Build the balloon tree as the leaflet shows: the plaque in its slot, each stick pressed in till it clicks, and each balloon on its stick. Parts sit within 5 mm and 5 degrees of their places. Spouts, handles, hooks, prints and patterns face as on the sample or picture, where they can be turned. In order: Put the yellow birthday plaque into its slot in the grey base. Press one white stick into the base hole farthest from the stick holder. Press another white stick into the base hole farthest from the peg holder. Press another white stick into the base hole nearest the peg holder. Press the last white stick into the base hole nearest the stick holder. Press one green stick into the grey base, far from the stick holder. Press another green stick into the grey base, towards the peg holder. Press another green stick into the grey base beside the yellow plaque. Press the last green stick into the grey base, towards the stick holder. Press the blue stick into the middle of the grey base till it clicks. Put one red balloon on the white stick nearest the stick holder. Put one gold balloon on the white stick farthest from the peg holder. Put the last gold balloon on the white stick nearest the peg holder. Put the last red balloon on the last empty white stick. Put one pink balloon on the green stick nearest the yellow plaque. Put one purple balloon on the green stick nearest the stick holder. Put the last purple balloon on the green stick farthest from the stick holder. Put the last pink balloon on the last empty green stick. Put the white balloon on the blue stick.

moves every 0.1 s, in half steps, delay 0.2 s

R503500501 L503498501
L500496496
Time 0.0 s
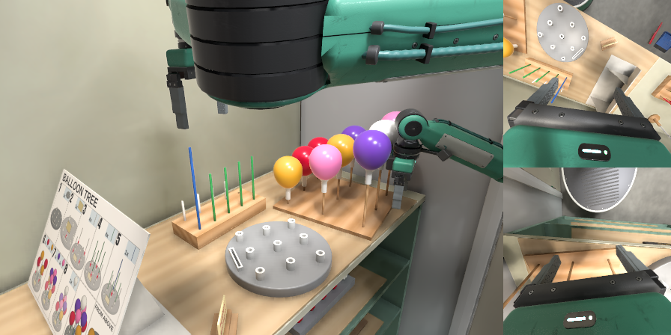C523 R599613450500600500447500415110e683590426 L474535400500600501447501415110e501496312

R503498501 L497494488500498500500
L487488473500494500500
L477484456500492500500
L466480439500490500500
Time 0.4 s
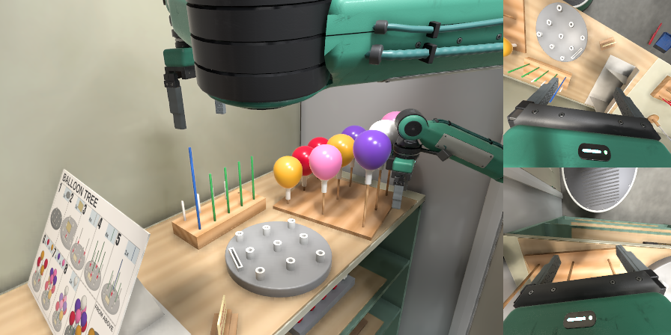C523 R599613450500600500447500415110e683590426 L471534396500600501449501414110e501496310

L458476422500488500500
L453472414498486501500
L450470411498486501500
L450472413500486500500
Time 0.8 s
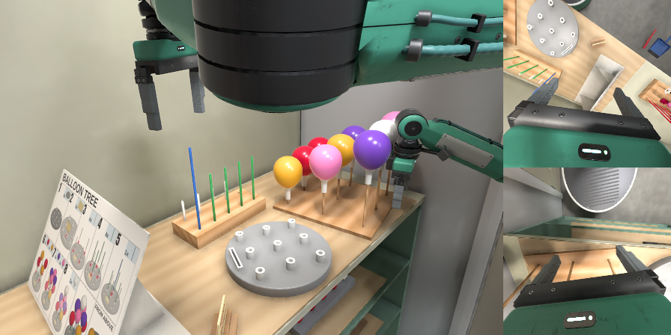C523 R599612449500600500447500415110e683590426 L461529379500600500458500409110e504494300

L451472415500484500500
L456474424498486501500
L465478437498490501500
L477484456498492501500
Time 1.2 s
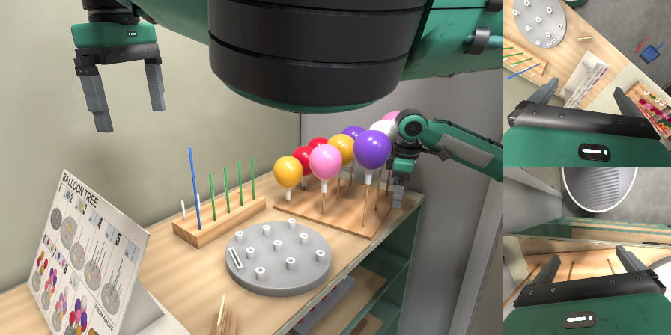C523 R599612449500600500447500415110e683590426 L451524363500600501467501406110e507492292

L487488473
L494492487
L500496496500498500500
L503498498
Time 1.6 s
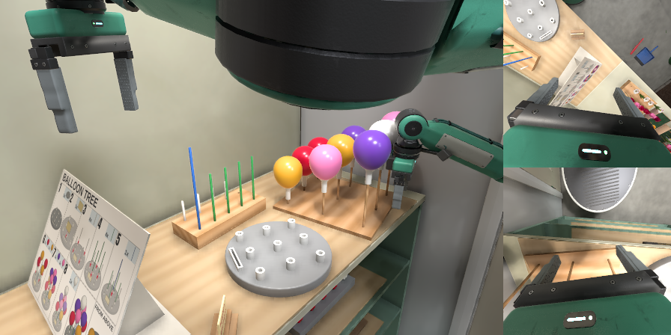C523 R599612450500600500447500415110e683590426 L446522355500600500470500405110e508491290

hold
hold
hold
hold
L504496502
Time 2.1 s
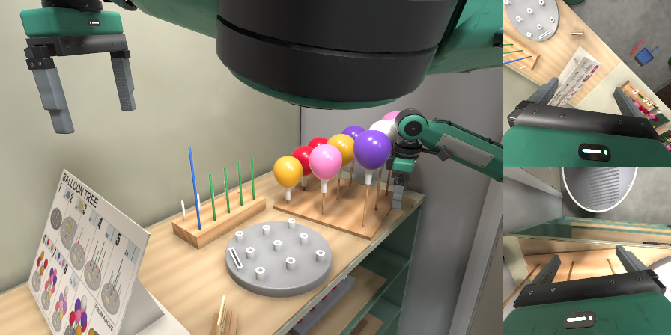C523 R599612450500600500447500415110e683590426 L446522355500600500471500404110e508491290

L507494503
hold
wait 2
R506500494500504500500 L508502502500498500460
R512500485500508500500 L511510502500494500460
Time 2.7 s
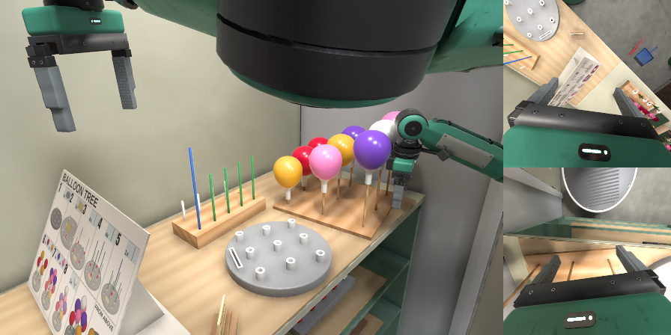C523 R599612450500600500447500415110e683590426 L446521355500600500471500404110e508491290

R521498473500516500500 L515520505498488501460
R527498464501522502500 L520526506498482501460
R535500454501528502500 L527536509500474500463
R539500447500532500500 L534546512500470500500
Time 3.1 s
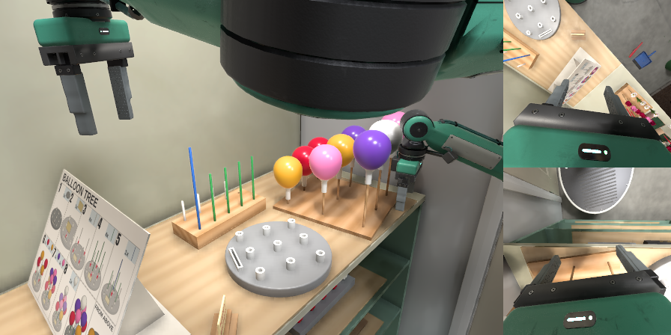C523 R603613444500600500438500422110e687588419 L449526356500600499480499402049e509493288

R541500441500534500500 L535552514500468500500e508510486
R540500444500534500500 L535556514501466502500e509514485
R535498451498530501500 L536554512501466502500e507520489
R531498459498526501500e533472467 L536554512500466500500e507518489
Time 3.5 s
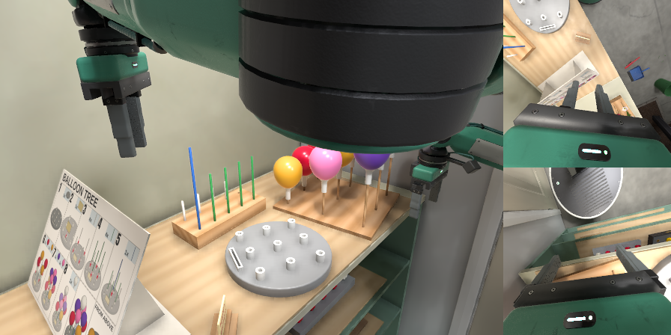C523 R611613432500600500420500440110e697580403 L456537359500600500504500400033e511496285

R522500472500518500500e524484485 L535556514500466500500
R514500484500510500500e512490490 L535554514500466500500
R507500493e503494493 L535554514500466500500
R505500497500502500500 L534554512500464500500
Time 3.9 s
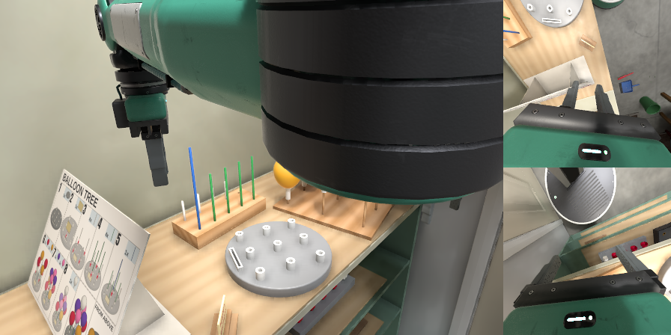C523 R616612425500600500412499453110e703575398 L464552362500600500533500406033e512500282

L534556512500464500500
L533558510500466500500
L530558510501466502500
L528558511501466502500
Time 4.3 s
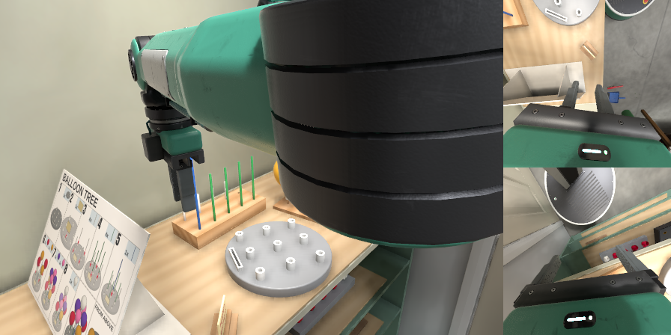C523 R616612424500600500412500453110e703575397 L470563364500600500554499416033e513504282

L524560508500466500500
L520560506500466500500
L518562505498466501500
L515564505498466501500
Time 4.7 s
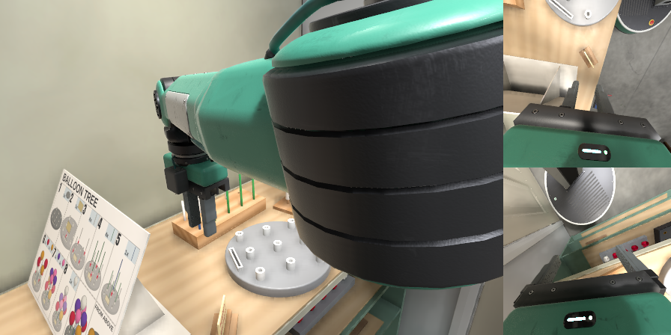C523 R616613424500600500412500453110e703575397 L475579365500600500577500436033e514509282

L511562502501466502500
L511562502501466502500
L509564504500466500500
L508564502500466500500e497518514
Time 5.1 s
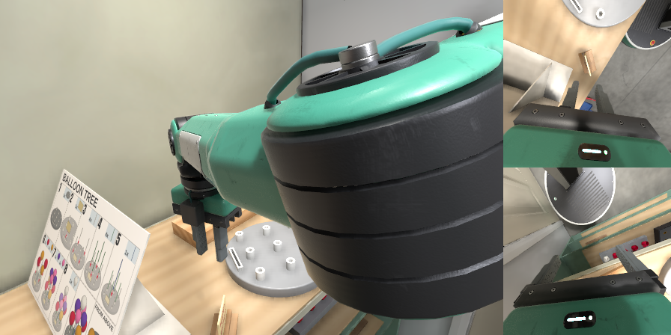C523 R616612424500600500412500453110e703575397 L477594366500600500591500458033e514514284

L507562500501468502500e499520513
L507556503501470502500
L508548502500474500500
L506536501498478501500
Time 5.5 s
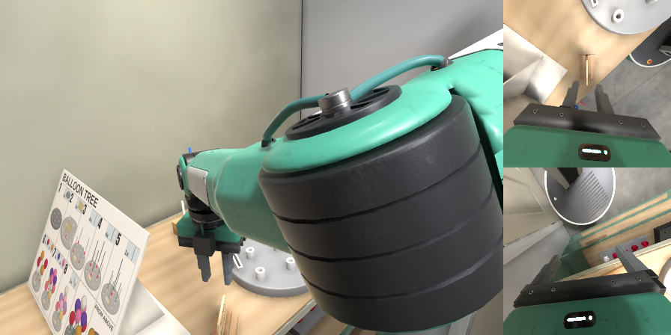C523 R616613424500600500412500453110e703575397 L478606367501600500598500479033e514520287

L506524501499486503500
L503512501501492502500
L502504499500496500500
L503500501
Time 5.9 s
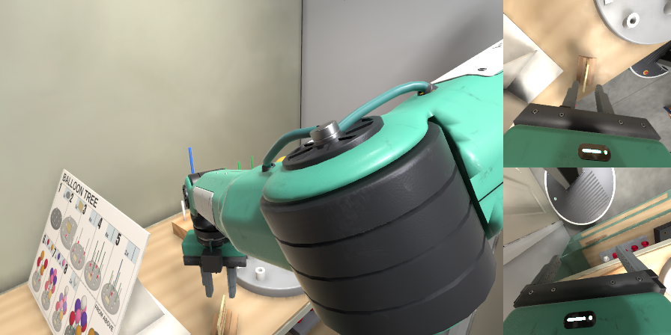C523 R616613424500600500412500453110e703575397 L478612367500600500600500491033e514523288

hold
L503498501
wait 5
R504498500
hold
hold
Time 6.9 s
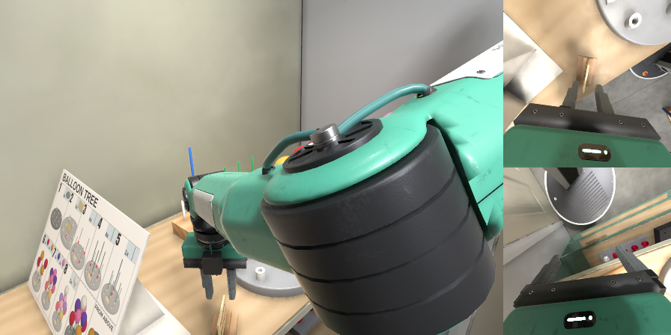C523 R616612424500600500412500453110e703575397 L478613367500600500600500491033e514523288

hold
L502506499
L500516500
L501528502
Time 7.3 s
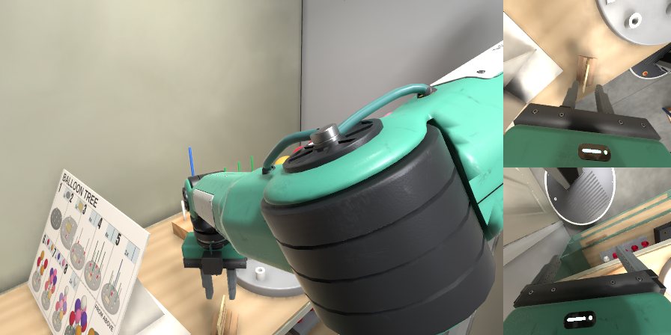C523 R616612424500600500412500453110e703575397 L478614366500600500600500491033e514523288

L502538503
L502542503
L503540501
L503528501
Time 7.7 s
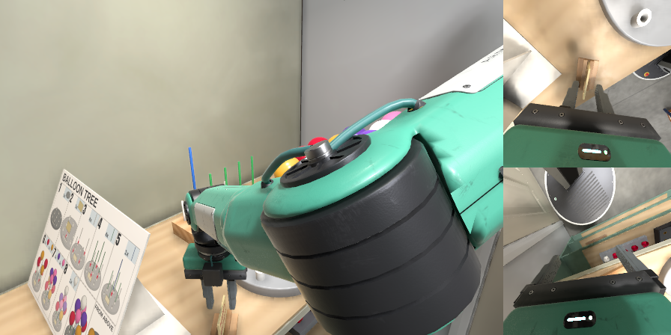C523 R616612424500600500412500453110e703575397 L478622367500600500600500491033e514527291

L503516501
L503506501
hold
hold
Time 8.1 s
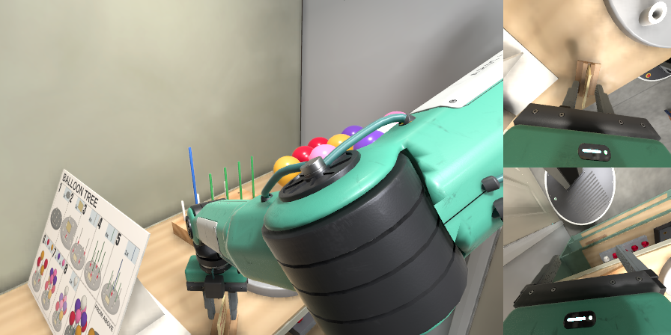C523 R616612424500600500412500453110e703575397 L478627367500600500600500491033e514529292

L502496499500500500467
hold
hold
hold
hold
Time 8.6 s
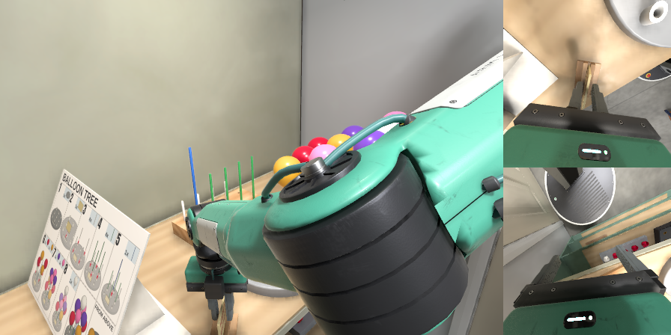C523 R616612424500600500412500453110e703575397 L478627367500600500600500491003e514529292

hold
L503490501
L503482501
L503468501
L505456504
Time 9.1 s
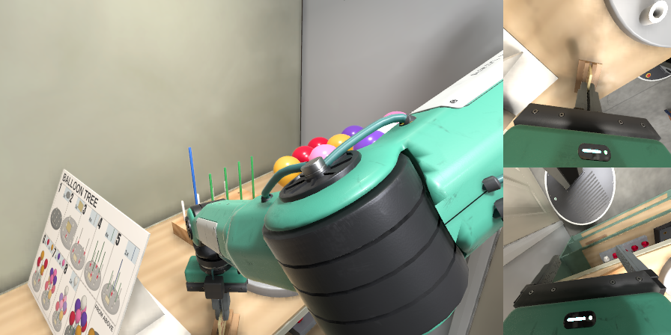C523 R616612424500600500412500453110e703575397 L478625367500600500600500491003e514528292

L512446511500498500500
L522444519500494500500
L533454533500490500500
L542464551500486500500
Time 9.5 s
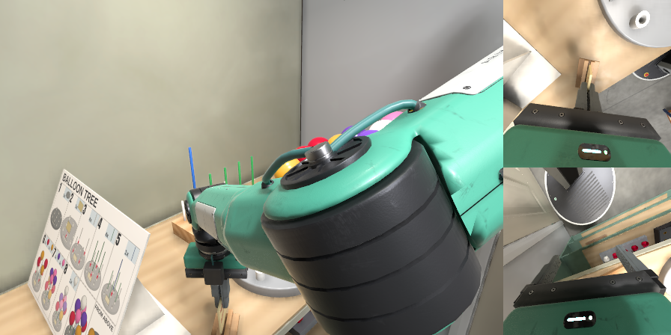C523 R616612424500600500412500453110e703575397 L479616368500600500600500493003e514524289

L545476571500482500500e484508541
L543486586500478500500e480514558
L529494595500476500500
L510498598500476500500
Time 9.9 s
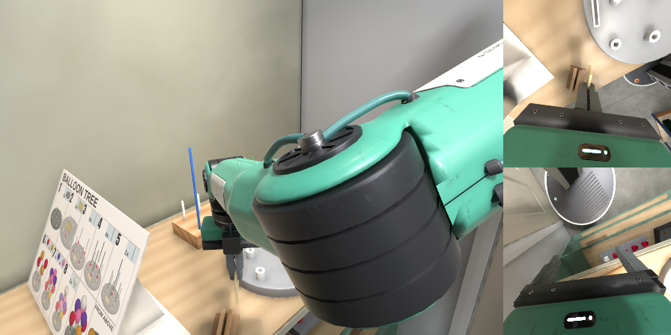C523 R616612424500600500412500453110e703575397 L489609383500600500600500507003e511526297

L492508595501478502500
R503500501 L477516588499478503500
L471522570501482502500
L474522552501486502500
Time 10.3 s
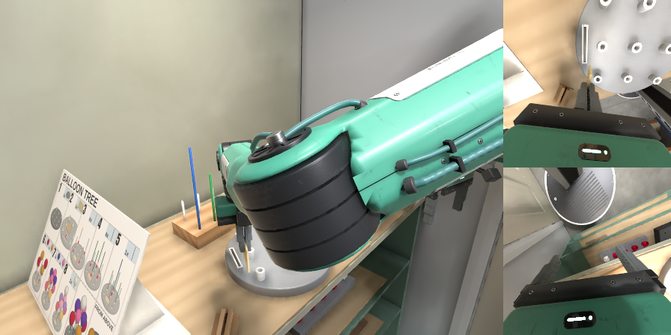C523 R616612424500600500412500453110e703575397 L488611402500600500597500523003e508532316

L483518532501490502500
L490512518501494502500
L495506508
hold
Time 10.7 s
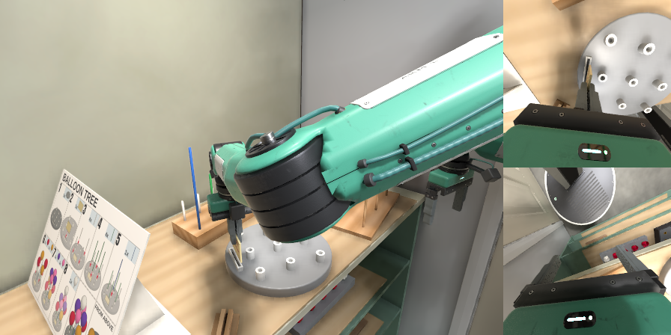C523 R616613424500600500412500453110e704575397 L483615412500600500595500532003e508535326

hold
L503498501
hold
hold
L503498501
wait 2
L503500501
L503504501497498499500
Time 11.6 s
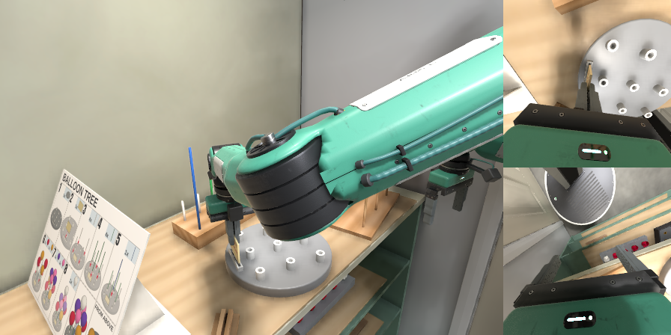C523 R616612424500600500412500453110e704575397 L482616413500600500594500533003e508535327

L503508501
L503508501
L504506500
L504502500
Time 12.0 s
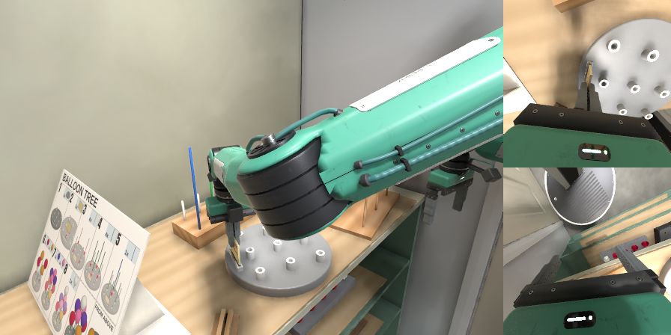C523 R616612424500600500412500453110e704575397 L482618413500600499594500534003e508536328

L503500501
L503502501
L503502501
L503502501
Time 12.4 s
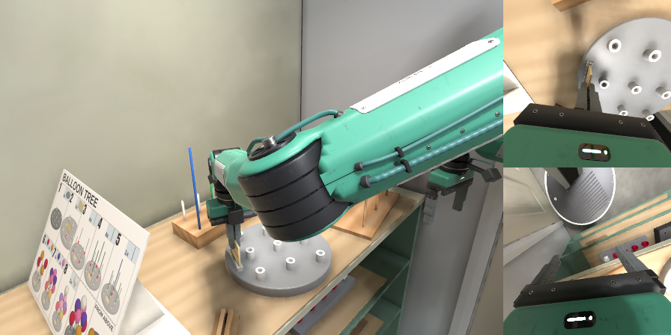C523 R616612424500600500412500453110e704575397 L482619413500600499594500534003e508536328

L503502501
L503506501
L503508501
L503508501
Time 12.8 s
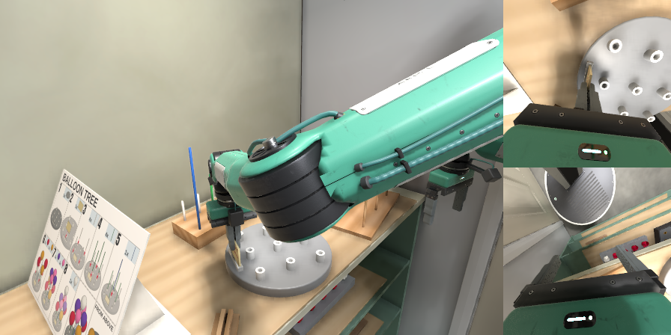C523 R616612424500600500412500453110e704575397 L482620413500600499594500534003e509537328

L503508501
L502510499
L502514499
L503498501
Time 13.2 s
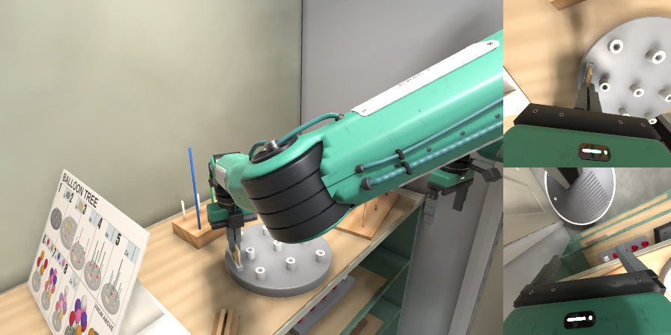C523 R616612424500600500412500453110e703575397 L482621413500600500594500534003e509538329

hold
hold
hold
hold
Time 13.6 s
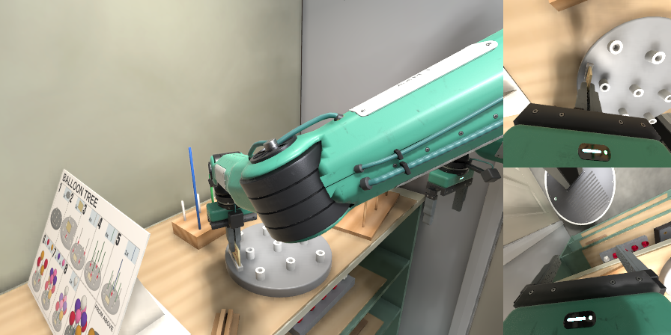C523 R616613424500600500412500453110e703575397 L482621413500600499594500533003e509537329

hold
L503498498500500500519
hold
hold
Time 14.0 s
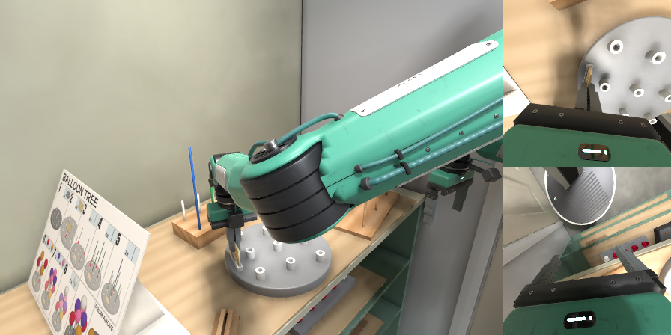C523 R616612424500600500412500453110e704575397 L482621413500600500594500533020e509537328

hold
L501494502
L501486502
L503474501
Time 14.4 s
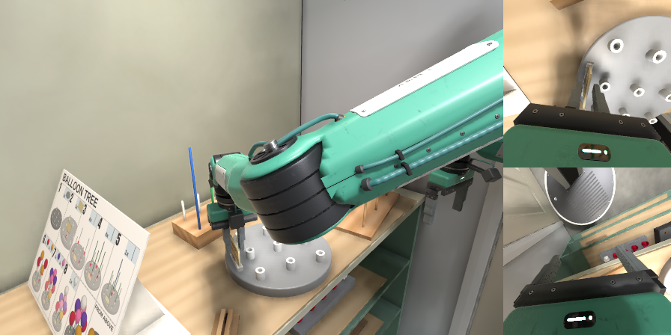C523 R616612424500600500412500453110e704575397 L482621413500600499594500534022e509537328

L503458501
L504440502
L504420502
L503408501
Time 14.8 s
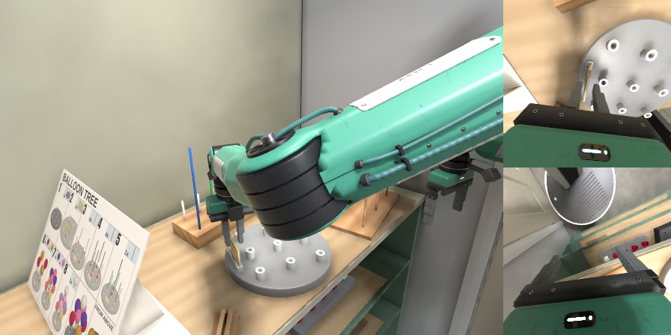C523 R616612424500600500412500453110e704575397 L482610413500600500594500533022e507534326

L501398502
L501398502499500498500
L503398501
L504406502
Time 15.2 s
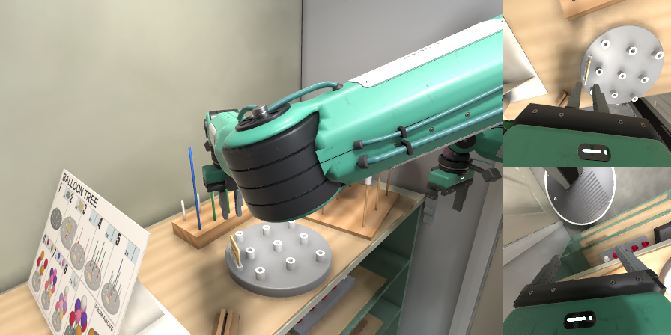C523 R616612424500600500412500453110e704575397 L482591413500600500594500533022e504525323

L504424502
L503440501
L503460501
L503476501
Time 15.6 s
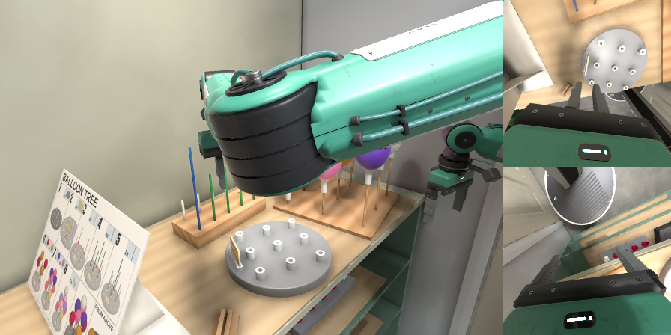C523 R616612424500600500412500453110e704575397 L482574413500600499594500533022e502518322

hold
hold
hold
hold
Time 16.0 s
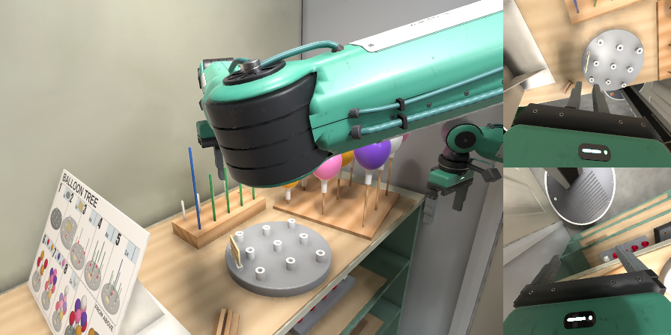C523 R616612424500600500412500453110e704575397 L482571413501600499594500533022e502517322

hold
Re501508516
Re504514533
hold
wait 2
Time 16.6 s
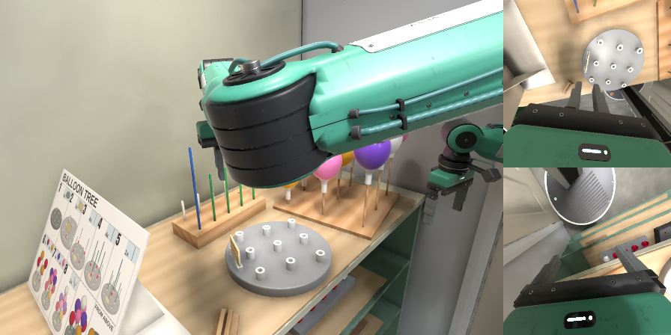C523 R616612424500600500412500453110e704576401 L482572413501600499594500533022e502517322

hold
B500501497
B500502486
B501505471
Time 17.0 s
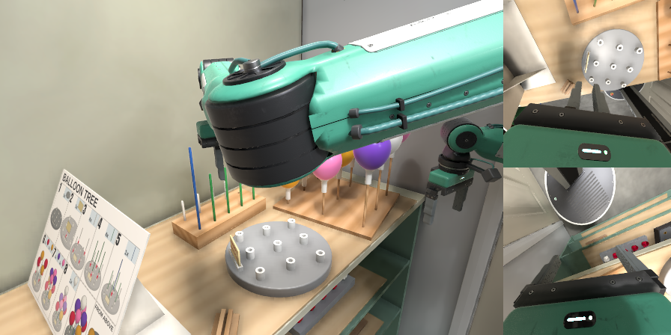C523 R616612424500600500412500453110e704576401 L482572413501600499594500533022e502517323

B502508457
B502510446
B502511437
B503512432
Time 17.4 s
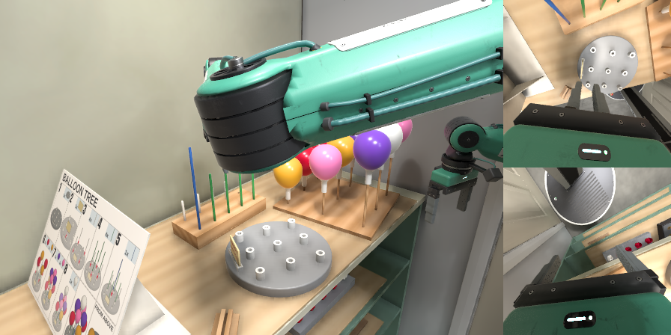C523 R620612425500600500406500465110e705576391 L486572431501600499598500521022e494517339

B503512429
B503511431
B502511436
B502510445
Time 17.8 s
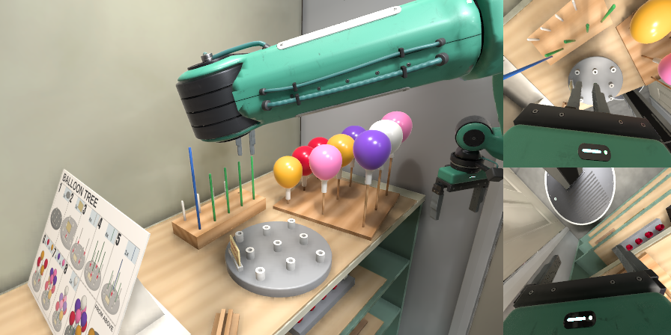C523 R626612426500600500402500483110e702576375 L495572456500600499600500503022e485517368

B502508456
B501505470
B500502484
hold
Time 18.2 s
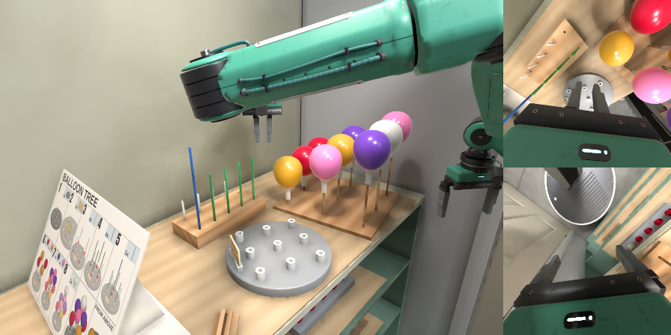C523 R631612426500600500400500498110e699576364 L506572476500600499599500487022e483517388

hold
hold
hold
hold
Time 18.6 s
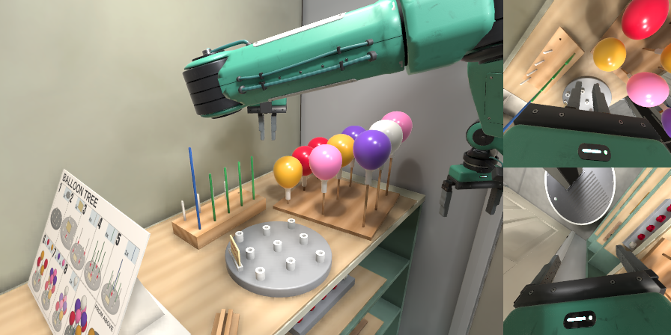C523 R632612426500600500400500500110e699576364 L508571478500600499599500486022e483517389

Le498486503
Le493460505
Le491442508
Le492438509
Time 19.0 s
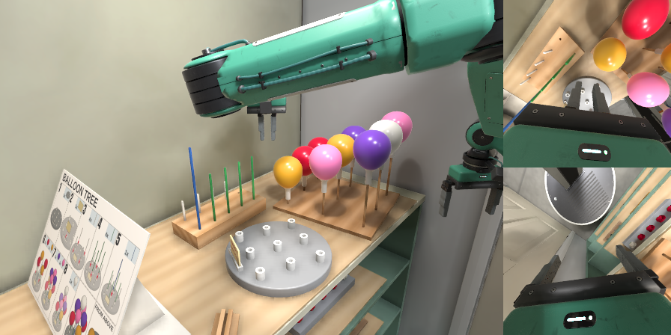C523 R632612426500600500400500500110e699576364 L508572478500600499599500486022e482513389

L503496499e495438509
Le499440513
Le503442515
Re499502502 Le505442515
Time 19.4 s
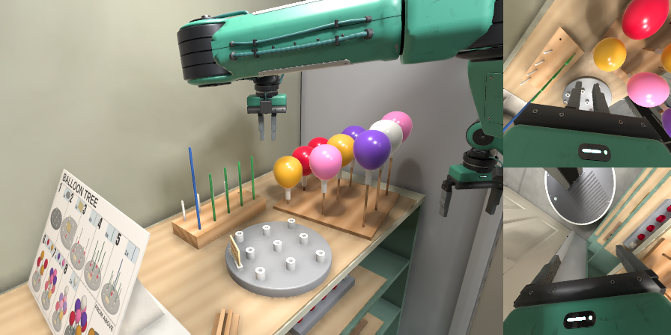C523 R632612426500600500400500500110e699576364 L508572478500600499599500486022e481499391

Le508442518
L503496499e509454517
Le506476510
hold
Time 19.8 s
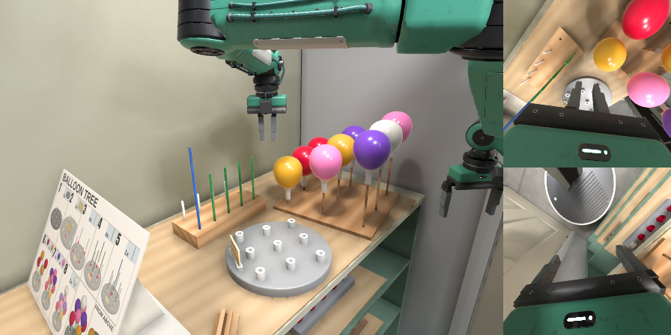C523 R632613426500600500400500500110e699577364 L508572478500600499599500486022e482487394

hold
hold
hold
L494500499500500500511
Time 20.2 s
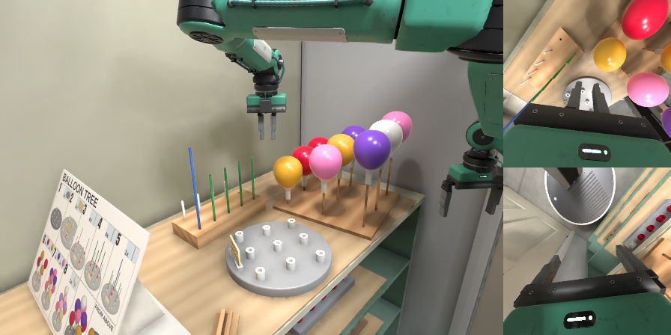C523 R632612426500600500400500500110e699577364 L508571478500600499599500486022e482486394

L482504499500498500500
L464508498502496501500
L448510498502496501500
L430516497500494500500
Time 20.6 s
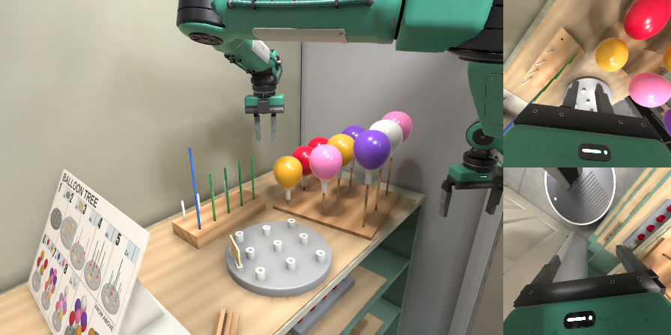C523 R632612426500600500400500500110e699577364 L505572478500600499599500486033e482487393

L416520498500492500500
L410526497502492501500
L411534498502492501500
L419546497502492501500
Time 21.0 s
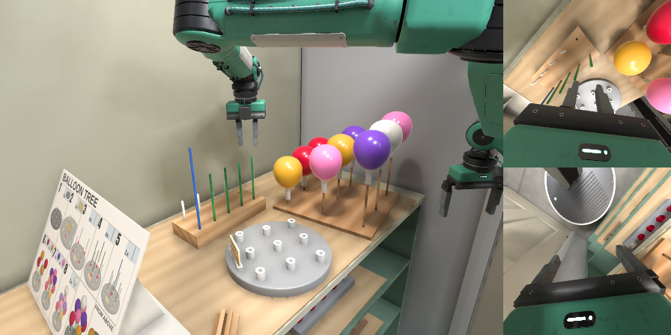C523 R632612426500600500400500500110e699577364 L488577478500600499600500491033e480492390

L429558499501492503500
L442568497499492502500e512538523
L454572499500492500500
L468566500502494501500
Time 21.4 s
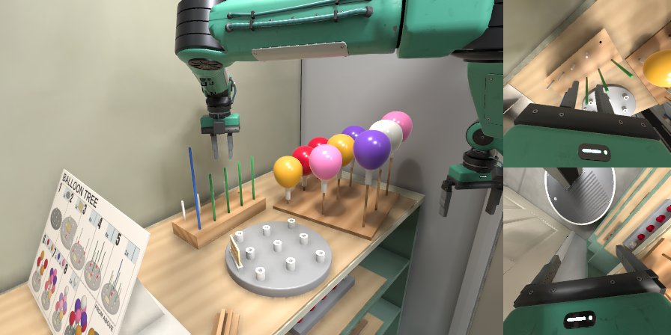C523 R632612426500600500400500500110e699576364 L468591478500600499600500498033e482500393

L478554499502496501500
L485536498501496503500
L494520499
L500508500
